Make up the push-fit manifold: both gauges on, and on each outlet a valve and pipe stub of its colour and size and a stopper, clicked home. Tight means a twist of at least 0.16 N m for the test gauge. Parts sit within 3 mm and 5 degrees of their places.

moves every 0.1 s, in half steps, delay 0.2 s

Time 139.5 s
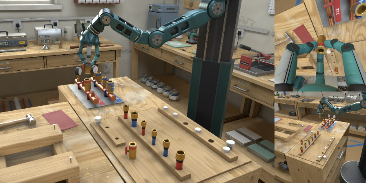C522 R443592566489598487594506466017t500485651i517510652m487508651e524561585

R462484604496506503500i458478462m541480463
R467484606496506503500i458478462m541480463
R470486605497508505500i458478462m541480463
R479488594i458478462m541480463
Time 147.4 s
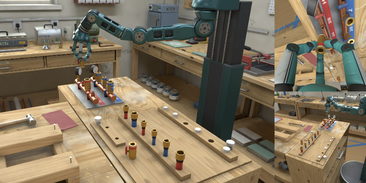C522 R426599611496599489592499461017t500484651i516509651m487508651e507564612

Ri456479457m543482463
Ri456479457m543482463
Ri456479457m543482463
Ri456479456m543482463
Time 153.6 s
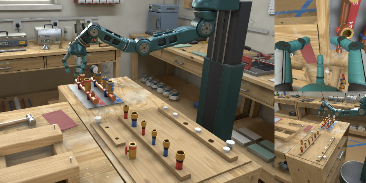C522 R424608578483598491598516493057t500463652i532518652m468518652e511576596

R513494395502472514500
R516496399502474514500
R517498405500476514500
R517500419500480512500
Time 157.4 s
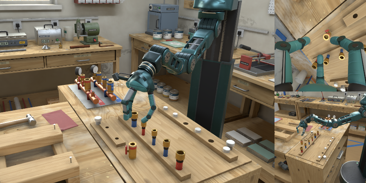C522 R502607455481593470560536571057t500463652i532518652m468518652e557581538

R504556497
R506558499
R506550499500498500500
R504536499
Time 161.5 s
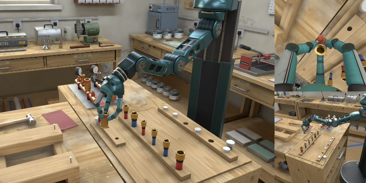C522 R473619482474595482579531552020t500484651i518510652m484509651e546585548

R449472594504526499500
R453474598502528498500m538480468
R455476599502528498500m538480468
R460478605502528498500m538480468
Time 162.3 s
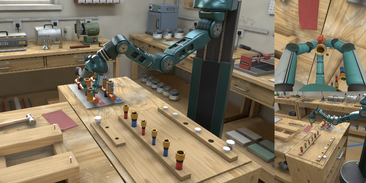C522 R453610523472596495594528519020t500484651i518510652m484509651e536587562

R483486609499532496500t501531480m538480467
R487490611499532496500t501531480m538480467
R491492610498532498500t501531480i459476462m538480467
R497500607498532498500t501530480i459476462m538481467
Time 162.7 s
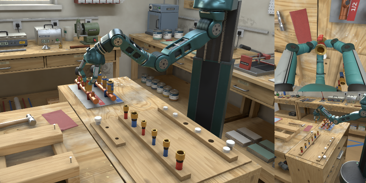C522 R448606545474596500596526497020t500484651i518510652m484509651e532589570

R500506599498530498500t501530480i459476462m538481467
R504518582500526498500t501530480i459476462m538481467
R504526560500520498500t501530480i459476462m538481467
R505526536500512498500t501530480i459476462m538481467
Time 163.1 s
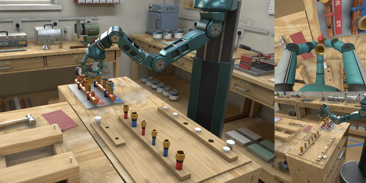C522 R447607567475597504594525475020t500484651i518510652m484509651e529592579

R504520516t501530480i459476462m538481467
R503510504t501530481i459476462m539481468
R502504500t501530481i459476462m539481468
Rt501530481i459476462m539481468
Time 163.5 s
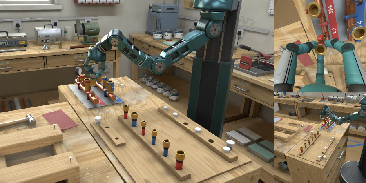C522 R448612573477597505592524469020t500484651i518510652m484509651e530596583

Rt501530480m539481467
R500500500t501530480i459476461m539481467
R494510501503500492500t501530480i459476461m539481467
R490522501506500485500t501530481i459476461m539481468
R490526501504500487500t501530481i459476461m539481468
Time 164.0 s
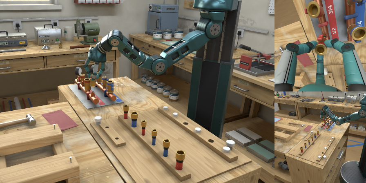C522 R448613573477597505592524469020t500484651i518510652m484509651e530597583

R492526501503500492500t501530481i459476461m539481468
R496522501t501530481i458476461m539482468
R500518498t501530481m539482468
R502516498t501530481m539482468
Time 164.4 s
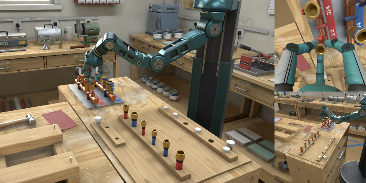C522 R446618574486599509594516469020t500484651i517510652m484509651e528593582

R502516500t501530481m539482468
R500518500t501530481i458475460m539482468
R500524500t501530481i458475460m539482468
R498528500t501530481m539482468
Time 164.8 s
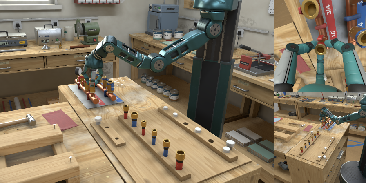C522 R447622574486599509594516469020t500484651i517510652m484509651e529594583

R498536500t501530481m539482468
R498536500t501530481i459476462m539482468
R496544501t501530481m538482469
Rt500532478i460477465m537478467
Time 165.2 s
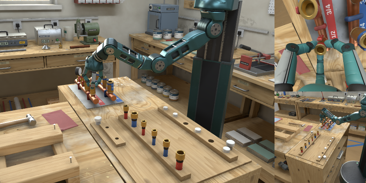C522 R447624574484598508594517469020t500484651i517510651m484509651e529595583

hold
R496524501
R496512501
R496502501
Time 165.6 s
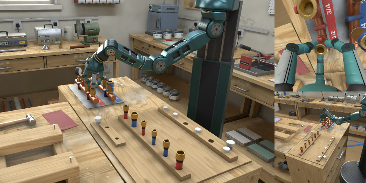C522 R447625574484598508594518469020t500484651i517510651m484509650e530595583

R496496501
R498494500
hold
hold
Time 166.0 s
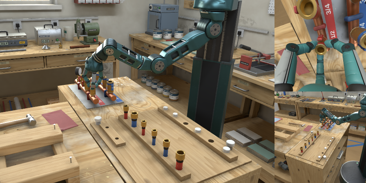C522 R447625574486599509594516469019t500484651i517510651m484509650e530595583

R498498500t500525485i467481476m530483478
R496502501t500509496i487493494m511493494
Rt500499500i500500501m500500501
Rt500499500i501500500m499500500
Rt500499499i501500499m499501499
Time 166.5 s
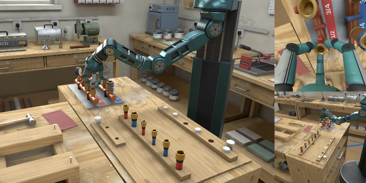C522 R447625574486599509594516469020t500484651i518510652m484509651e530595583

R498500500t500498499i501500499m499501499
R498488500t500493500i504502500m495503500
R500470498t500487501i509505500m489507501
R504454485500496500500t500488502i509505500m491505501
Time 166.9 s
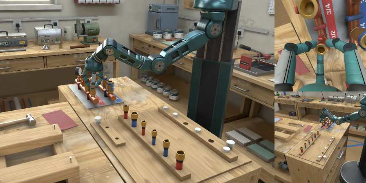C522 R447625573486599509594516469026t500481651i521512652m482511651e530595583

R511448464500492500500i505503500
R521458434498486498500m498501501
R530472411498480498500
R538484400498476498500t500499500
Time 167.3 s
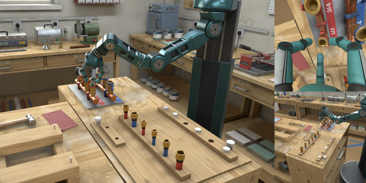C522 R447617570485599508594517472048t500468652i529517652m473516652e528592581

R542490399496476501500m499500500
R547494402496476501500
R549498404496476499500
R553498406498476498500
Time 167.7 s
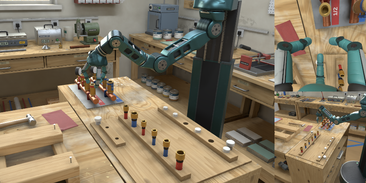C522 R455613551485599504598516486049t500467652i529517652m472516653e532591572

R556498407498474498500
R560500409498474498500
R562502410496476499500
R567504414496476499500
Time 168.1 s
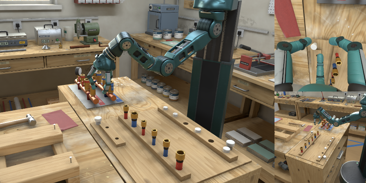C522 R466612532485599500599515503050t500467652i529517652m471517653e538593564

R569504419496474499500
R574504421498474498500
R576504423498474498500
R580506424498476498500
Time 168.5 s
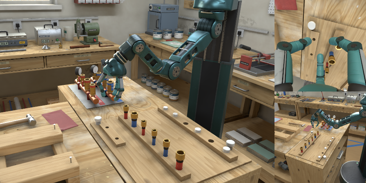C522 R479613514486599495597515521050t500467652i529517652m471517653e545595557

R583508428496476499500
R582508434496476499500
R579510442498476500500
R568510452498480500500
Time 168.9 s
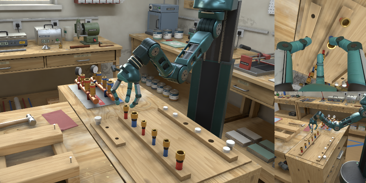C522 R496614498488599491592514537050t500467652i529517652m471517653e553598551

R555510462498484498500
R537508477498488498500
R522508487
R509506495
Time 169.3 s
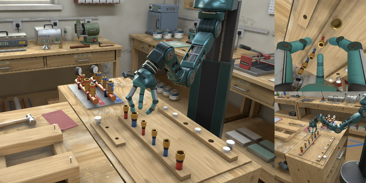C522 R510616488490599488585515550050t500467652i529517652m471517653e560601548

hold
hold
R500500500500498500500
hold
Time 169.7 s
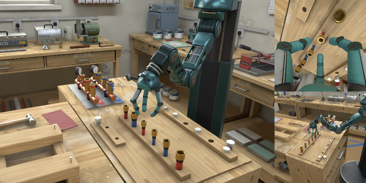C522 R513617486490599487584515552050t500467652i529517652m471517653e562602548

hold
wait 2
R498516500t500505500i496498500m504497500
R498534498
R498548498t500505500
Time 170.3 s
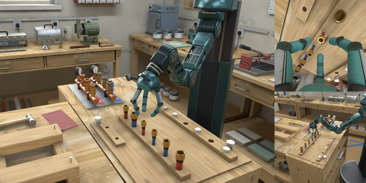C522 R513617486491599487583515553050t500467652i529517652m471517653e562602548

R497546496t500505500i496498500m504497500
R498536498t500505500i496498500m504497500
R500524498500502500500t500505500m504497500
R500514500t500505500i496498500m505497500
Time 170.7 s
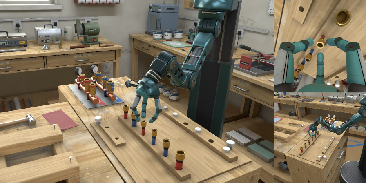C522 R513625486491599487583515553039t500473652i525514652m476514653e563605550

R500508500t500505500i496498500m504497500
Rt500505500m505497500
Rt500505500i496498500m505497500
Rt500505500i496498500m505497500
